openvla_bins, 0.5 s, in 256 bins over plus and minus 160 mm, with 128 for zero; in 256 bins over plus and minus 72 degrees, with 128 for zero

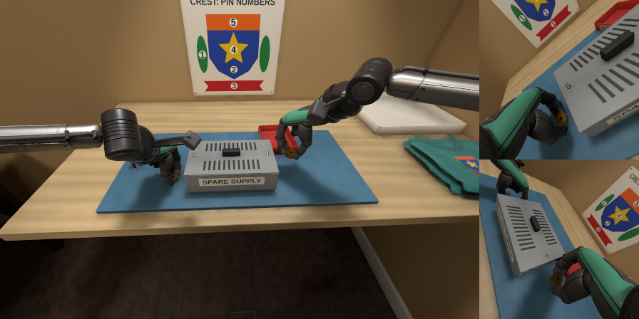R 127 -20 496, 1 76 65, -64 -49 59, 17, tips 15 31 124, 24 61 124, 6 65 125, -10 43 56, -22 42 51. L -171 43 515, 0 76 65, 5 65 -76, 19, tips 14 -30 124, 23 -64 125, 6 -64 124, -10 -43 56, -22 -42 51. Base. Head -3 33. Camera 395, 1 -76 -65

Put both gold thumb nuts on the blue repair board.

130 150 148 128 173 167 6 128 128 128 128 128 128 128 128 128 128 128 128 128 128 128 128 129 129 128 128 128 10 128 128 128 128 128 128 128 128 128 128 128 128 128 128 128 128 128 128 128 128
